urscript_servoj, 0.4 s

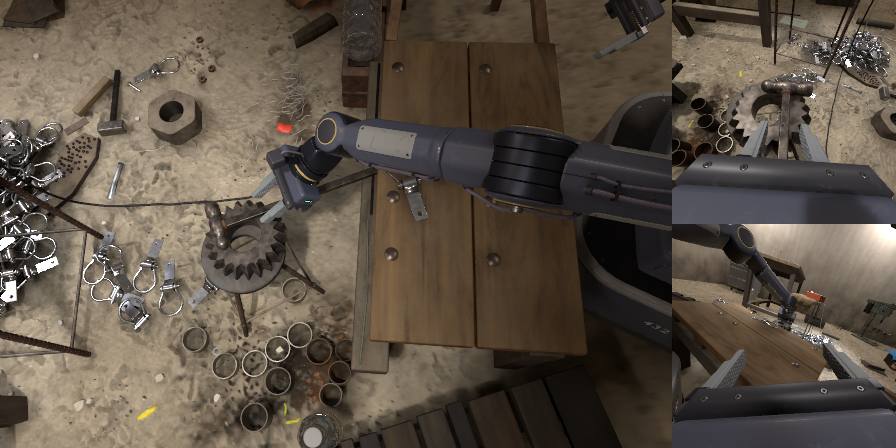R joints 33 45 -2 134 91 71 -34, 381 -117 447, 53 84 -7, 79 -47 39, 110. L joints 15 80 10 38 87 -44 90, 766 414 308, 49 57 -66, 75 -66 -1, 45. Torso joints 29. Camera 428 640 1142, 22 -29 -93, -87 -48 -6
servoj([0.5688, 0.7866, -0.0326, 2.3445, 1.5832, 1.2309, -0.5874]) # right
rq_move(0) # right
servoj([0.2575, 1.3954, 0.1713, 0.6669, 1.5265, -0.7645, 1.5663]) # left
rq_move(151) # left
set_torso([0.029])

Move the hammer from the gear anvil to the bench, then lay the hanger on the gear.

servoj([0.5692, 0.7877, -0.0327, 2.3440, 1.5828, 1.2314, -0.5882]) # right
servoj([0.2686, 1.4540, 0.1717, 0.6004, 1.5223, -0.7454, 1.5546]) # left
